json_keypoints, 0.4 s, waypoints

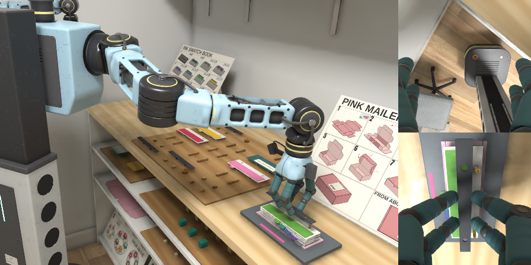R 28 -718 71, 0 1 -100, 82 -57 0, 13, tips 19 -14 131, 19 15 131, -19 15 131, -19 -14 131. L 415 222 237, 0 0 -100, 0 -100 0, 112, tips 19 66 131, 19 -66 131, -19 -66 131, -19 66 131. Base. Camera -759 -801 538, 86 35 -36, 39 -92 4
{"right": {"points": [27.3, -719.6, 190.5, 14.2, -708.9, 70.6, 41.2, -727.8, 70.5], "thumb": [18.6, -14.3, 130.6], "index": [18.6, 14.8, 130.6], "middle": [-18.6, 14.7, 130.5], "ring": [-18.6, -14.2, 131.0]}, "left": {"points": [415.6, 221.8, 357.2, 415.5, 156.0, 237.2, 415.4, 287.7, 237.2], "thumb": [18.6, 66.1, 131.0], "index": [18.6, -66.1, 131.0], "middle": [-18.6, -66.1, 131.0], "ring": [-18.6, 66.1, 131.0]}, "base": [0.0, 0.0, 0.000]}

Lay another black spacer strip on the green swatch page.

{"right": {"points": [28.9, -720.6, 188.9, 20.9, -713.9, 68.9, 37.3, -725.3, 68.8], "thumb": [18.6, -12.6, 130.1], "index": [18.6, 11.3, 129.0], "middle": [-18.6, 10.9, 129.1], "ring": [-18.6, -10.0, 129.8]}, "left": {"points": [415.5, 221.8, 357.3, 415.2, 155.9, 237.3, 415.1, 287.6, 237.3]}}
